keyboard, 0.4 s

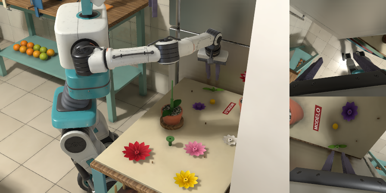R 297 972 1566, 12 95 30, -92 -1 38, 30. L 19 735 1834, 0 100 0, 12 0 -99, 128. Base. Camera 1890, -2 57 82, 100 3 0

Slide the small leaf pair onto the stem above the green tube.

R> d5 f21 w5 i1
